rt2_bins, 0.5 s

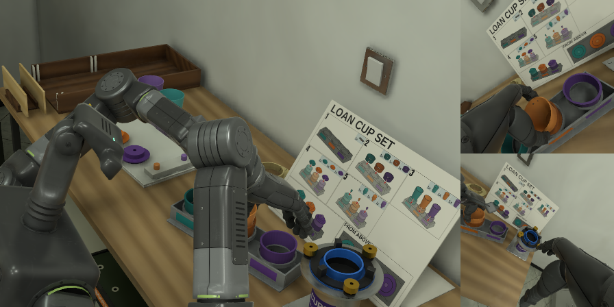R 396 -313 1123, 0 0 -100, 100 0 0, 96, tips 15 -12 123, 21 106 124, 4 106 125, -13 107 122, -28 104 102. L 537 -28 935, 0 0 -100, -97 -25 0, 66, tips 15 -7 124, 24 -88 125, 6 -88 125, -10 -44 56, -22 -42 51. Base. Camera -106 -975 1759, 46 72 -51, 86 -50 8

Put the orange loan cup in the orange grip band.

0 128 128 128 128 128 128 0 128 128 128 128 128 128 128 128 128 128 128 128 128 128 128 127 128 128 128 128 128 64 128 143 129 128 118 128 128 120 129 128 128 128 128 128 128 128 128 128
